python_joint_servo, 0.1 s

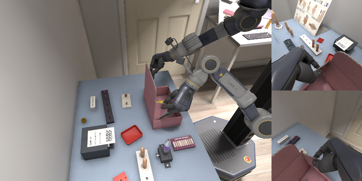R joints 37 50 -62 105 6 -107 121, 561 -229 173, 56 22 -80, 18 -97 -14, 0, tips 15 41 123, 17 53 126, 6 44 65, -10 41 57, -21 41 52. L joints -7 51 -40 82 -5 -98 112, 605 -16 172, 43 -42 -80, -55 -82 14, 0, tips 16 -38 123, 17 -51 126, 6 -44 66, -10 -40 58, -21 -40 53. Torso joints 562. Base. Camera 865 356 723, -24 -65 -72, -93 36 -2
right.servo_j([0.641, 0.868, -1.075, 1.829, 0.097, -1.869, 2.107])
right.gripper.move(0.000)
right.move_thumb(0.015, 0.041, 0.123)
right.move_index(0.017, 0.053, 0.126)
right.move_middle(0.006, 0.044, 0.065)
right.move_ring(-0.010, 0.041, 0.057)
right.move_little(-0.021, 0.041, 0.052)
left.servo_j([-0.124, 0.884, -0.693, 1.436, -0.093, -1.702, 1.948])
left.gripper.move(0.000)
left.move_thumb(0.016, -0.038, 0.123)
left.move_index(0.017, -0.051, 0.126)
left.move_middle(0.006, -0.044, 0.066)
left.move_ring(-0.010, -0.040, 0.058)
left.move_little(-0.021, -0.040, 0.053)
torso.move(0.562)
base.move(0.000, 0.000, 0.000)

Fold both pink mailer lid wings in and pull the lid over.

right.servo_j([0.627, 0.828, -1.103, 1.859, 0.061, -1.842, 2.202])
right.move_thumb(0.020, 0.059, 0.116)
right.move_index(0.021, 0.030, 0.115)
right.move_middle(0.006, 0.045, 0.063)
right.move_ring(-0.011, 0.042, 0.056)
left.servo_j([-0.153, 0.847, -0.693, 1.462, -0.118, -1.676, 2.035])
left.move_thumb(0.020, -0.057, 0.116)
left.move_index(0.021, -0.029, 0.114)
left.move_middle(0.006, -0.044, 0.063)
left.move_ring(-0.010, -0.041, 0.057)
left.move_little(-0.021, -0.041, 0.051)
